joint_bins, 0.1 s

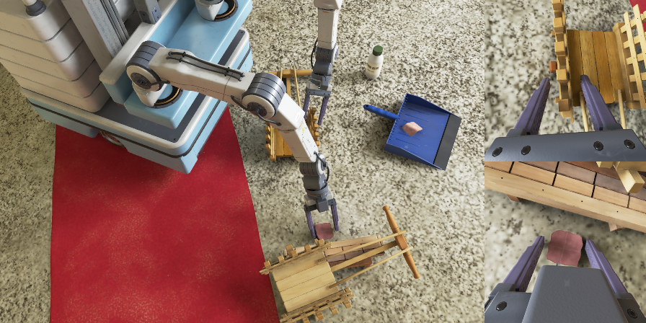R joints -2 83 77 -95 25 142, 832 -273 15, 36 -42 -83, -76 -65 0, 67. L joints 6 72 107 86 37 27, 655 79 58, 5 -61 -79, -88 -40 26, 49. Torso joints 72. Camera 918 -748 1279, -30 41 -86, 90 43 -11

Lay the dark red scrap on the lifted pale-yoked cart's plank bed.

128 128 128 128 128 128 98 128 128 128 128 128 128 29 128
